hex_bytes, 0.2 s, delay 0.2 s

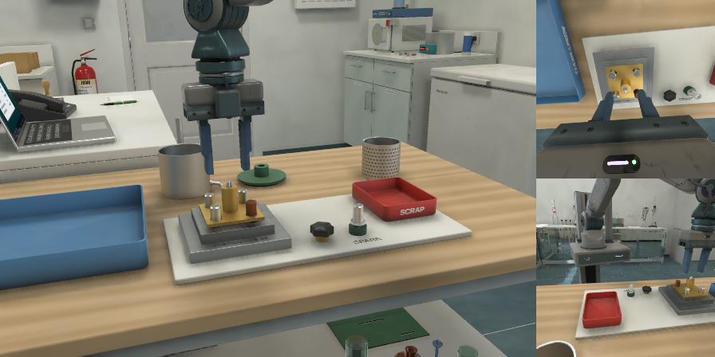R -68 205 701, 1 100 -1, 96 -1 28, 44. Base. Camera 333, -1 31 95, 100 3 0

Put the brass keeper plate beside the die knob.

80E8018C480D7FE81099A800800800
